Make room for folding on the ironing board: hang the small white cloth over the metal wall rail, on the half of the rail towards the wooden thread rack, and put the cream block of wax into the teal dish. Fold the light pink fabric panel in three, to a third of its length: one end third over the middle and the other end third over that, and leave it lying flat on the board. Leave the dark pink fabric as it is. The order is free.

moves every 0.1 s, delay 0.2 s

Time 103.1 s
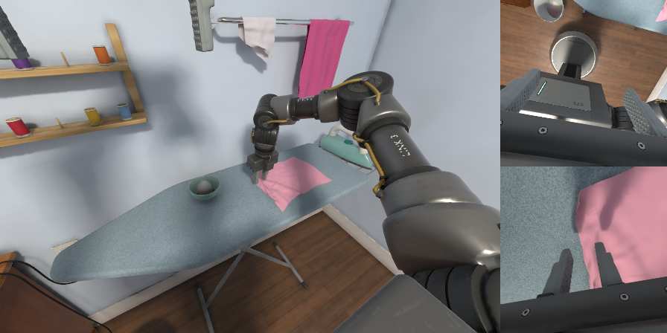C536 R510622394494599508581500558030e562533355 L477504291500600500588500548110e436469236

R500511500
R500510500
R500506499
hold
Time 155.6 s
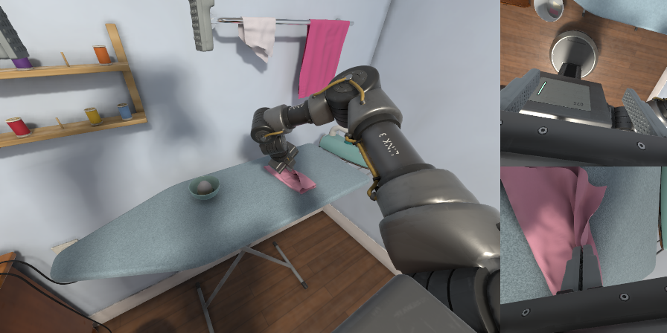C536 R543617408544579543565439546001e557530355 L477504291500600500588500548110e436470236

hold
hold
R494503496
R489506492
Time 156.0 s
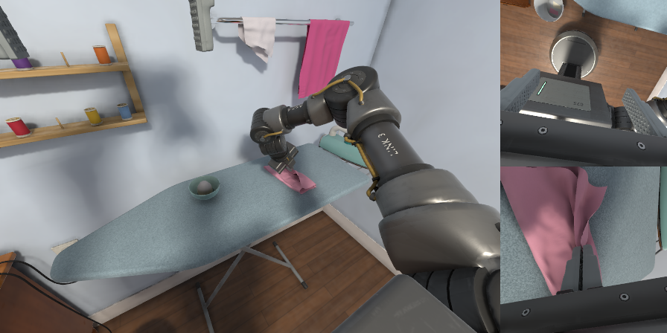C536 R543617408544579543564439546001e556530355 L477504291500600500588500548110e436470236

R487509490
R488511491
R490511493
R492509495500500500514
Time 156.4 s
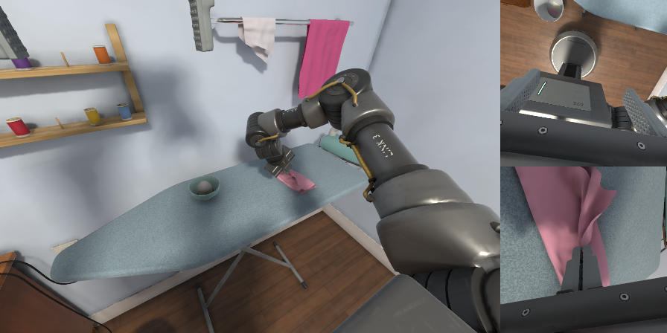C536 R538620405544578544564438546001e552532355 L477504291500600500588500548110e436470236

R496506497
R498503498
hold
hold
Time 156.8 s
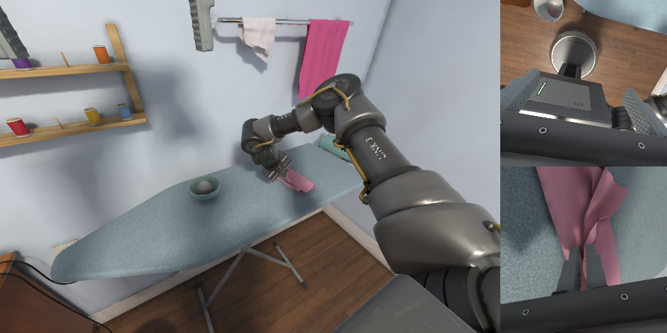C536 R536623404544578543564438545015e550534356 L477504291500600500588500548110e436470236

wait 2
R496491497e497490497
R493484493500500501500e493480494
R492479493500500502500
R496481496499500503503
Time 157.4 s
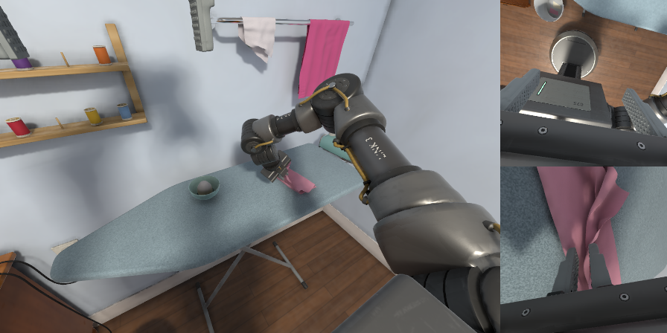C536 R536622403544579543564439546015e550533355 L477504291500600500588500548110e436470236

R502486505498500508500
R509492514497501513505
R514495521496501517500
R516495523496501518503
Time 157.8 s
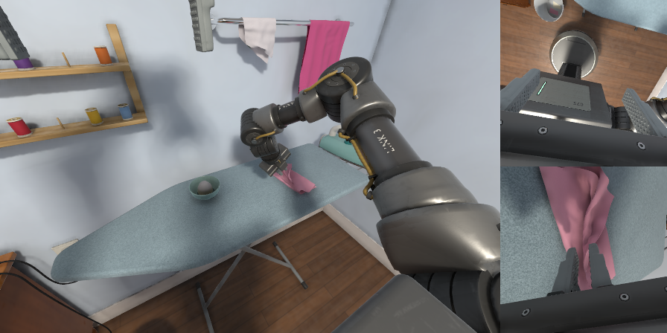C536 R534615402539581543568443546018e553526354 L477504291500600500588500548110e437470237

R515494523496500518500
R514494522496500518503e543513496
R514494522497501518500e539514495
R515494523497501518500e534516495
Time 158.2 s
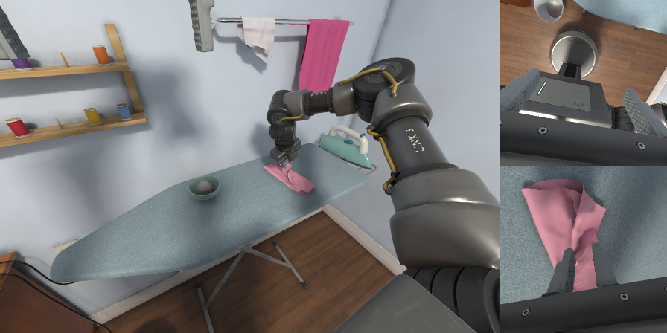C536 R540612412516592536581467548026e575528352 L477504291500600500588500548110e436469236

R514494522496501517500e524514496
R513495519496501515504
R510495515498500512500
R505496510499500508500
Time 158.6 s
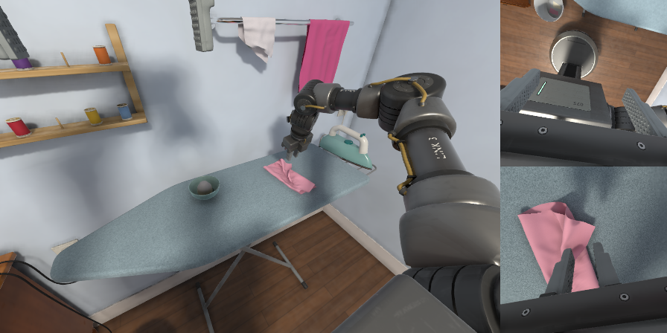C536 R546610421493595531587491548030e586534350 L477504291500600500588500548110e436470236

R503498505500500504500
hold
hold
hold
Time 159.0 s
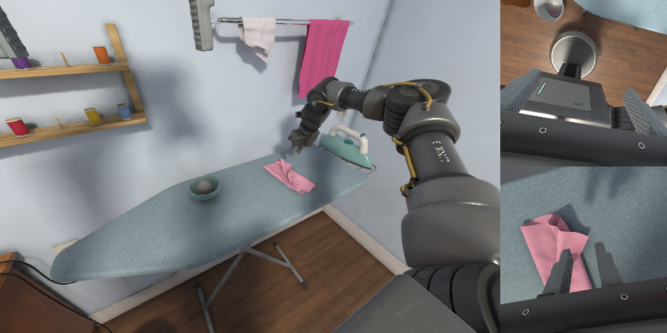C536 R549609425483594530588500548030e588535350 L477504291500600500588500548110e436470236

hold
hold
R499500499
hold
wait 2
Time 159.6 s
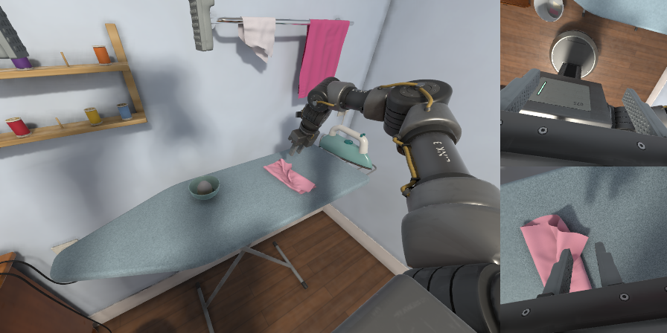C536 R548609425483594530588500548030e588535350 L477504291500600500588500548110e436470236

R500502500497501503500
R500505501495502507497
R499508502493503511500
R500510502491504513500
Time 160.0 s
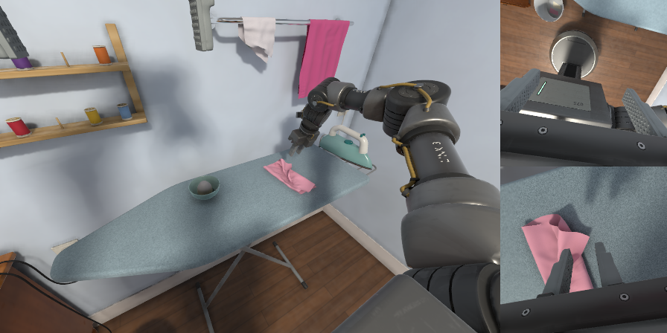C536 R548609425481594528588504547030e588535350 L477504291500600500588500548110e436470236

R500511502490504515500
R499511502489504515500
R499510502489504516500
R499510503490505516497
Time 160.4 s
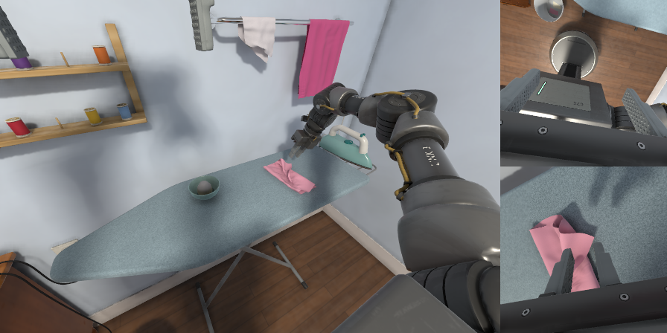C536 R548614426462591515587530539027e584542352 L477504291500600500588500548110e436470236

R500510503490505515500
R500509502490504514500
R499507502492503513500
R498506501494502510500
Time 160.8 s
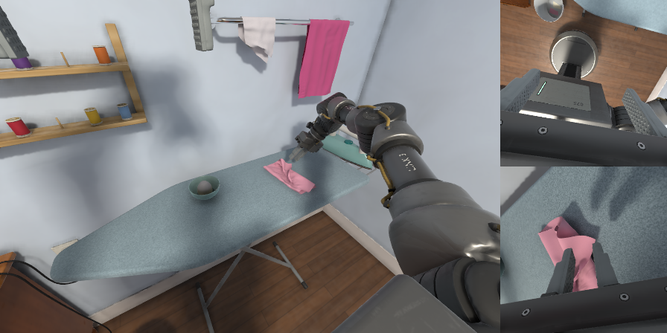C536 R548618427443582506580553528024e576551356 L477504291500600500588500548110e436470236

R498509500496501505500
R498513499499501502500
R496513499
R494510498
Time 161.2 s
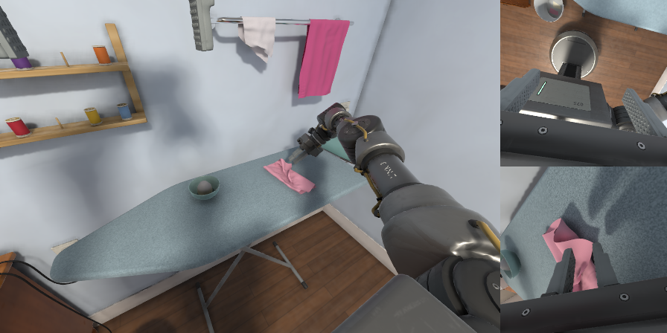C536 R547622427436577502575562523024e573558357 L477504291500600500588500548110e436470236

R492505497
R491502497
R493500498
hold
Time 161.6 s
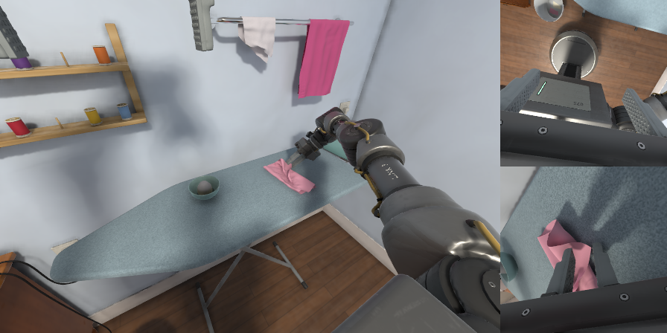C536 R545625427436577503575562523024e574559357 L477504291500600500588500548110e436470236

R499500500
R500500500500500500476
hold
hold
hold
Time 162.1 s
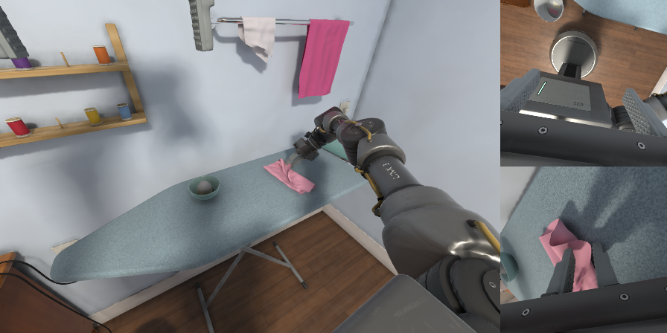C536 R544625426436577503575562523024e574559357 L477504291500600500588500548110e436470236

hold
hold
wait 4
R499497501502500497500
R498494502505499493500
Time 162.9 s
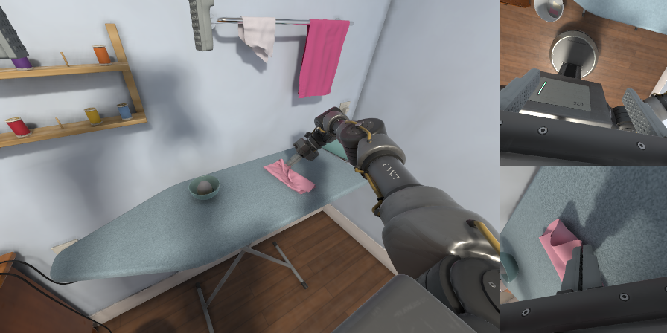C536 R544625426436577503575562523001e574559357 L477504291500600500588500548110e436470236

R496490503507499489500
R495487503509499486500
R495486503510499484500
R495486503511498484500
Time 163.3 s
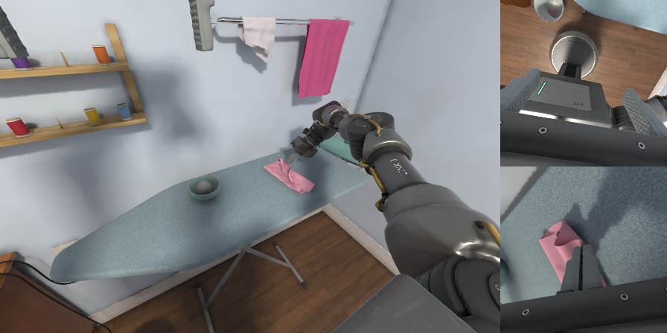C536 R543622428445583508581551528001e575554356 L477504291500600500588500548110e436470236

R494487503510497484500
R494488503509496483500
R493489502507496483500
R493490501507496483500
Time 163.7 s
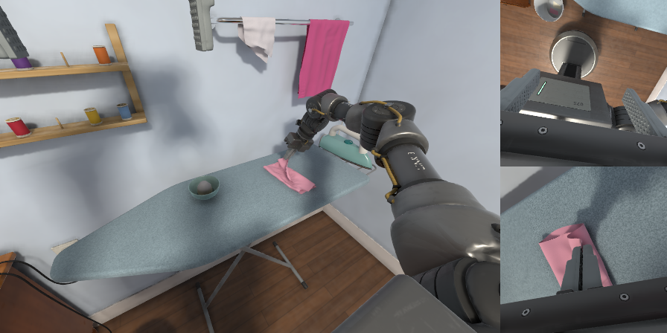C536 R540616429467592521590523537001e579545355 L477504291500600500588500548110e436470236

R493491500508496483500
R493493499508496483500
R490495499508495483500
R487498498508495483500
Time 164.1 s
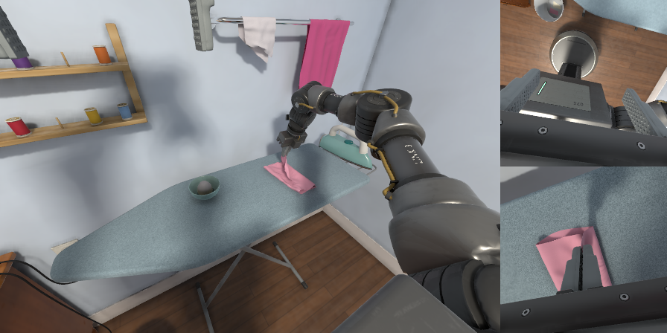C536 R537613429489595529590497544001e574539355 L477504291500600500588500548110e436470236

R484502496509495484500
R484505495509495484500
R485507495508496485500
R486508495507497487500
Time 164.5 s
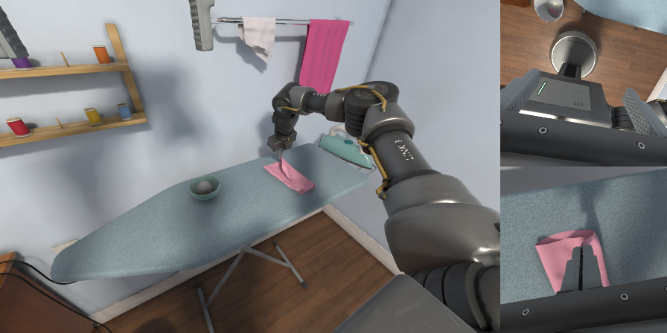C536 R532613428508591541583471548001e566537356 L477504291500600500588500548110e436470236

R488511495507497489500
R488512495506497491500
R489513495506497492500
R489513494506497492500
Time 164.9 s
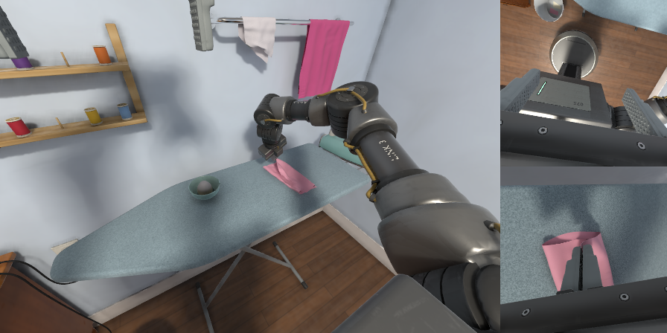C536 R527616426520585549575455548001e559538357 L477504291500600500588500548110e436470236

R491512495505498492500
R492509496504499494500
R495505497502499497500
hold
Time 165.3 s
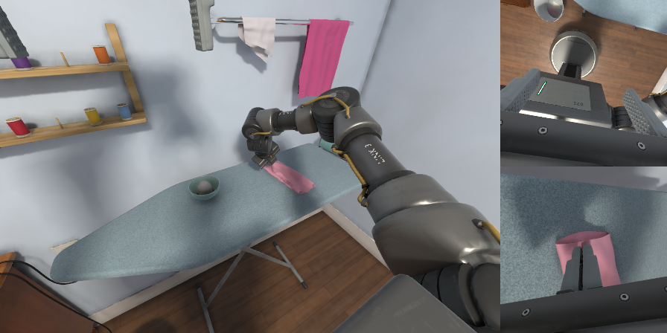C536 R522622424527578557567442546001e550541357 L477504291500600500588500548110e436470236

hold
hold
hold
R499501500501500497500
